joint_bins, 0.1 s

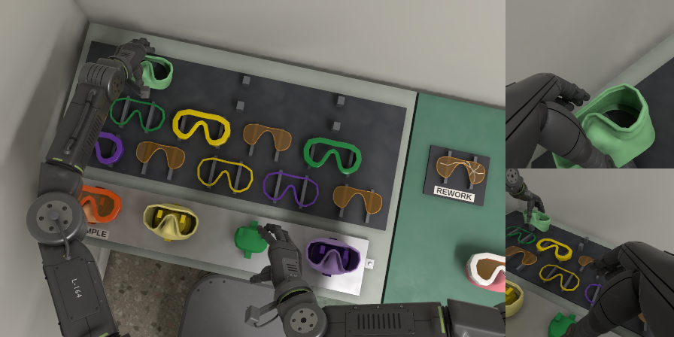R joints 127 30 -100 144 -111 66 -47, 339 31 255, -1 46 -89, 100 3 0, 81, tips 12 -9 104, 18 87 105, 3 88 106, -10 88 102, -23 85 88. L joints 85 42 -103 44 104 -38 1, 707 382 62, 3 -9 -100, -100 1 -3, 81, tips 13 11 103, 17 -88 105, 4 -90 105, -10 -90 102, -23 -88 86. Torso joints 653. Base. Camera 367 61 1146, 14 2 -99, 21 -98 1

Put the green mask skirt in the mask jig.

128 128 128 128 128 128 128 255 128 128 128 128 128 128 128 128 128 128 128 128 128 128 128 128 128 128 128 128 128 128 248 128 124 128 128 132 128 128 132 128 128 132 128 128 131 129 128 128 128 128
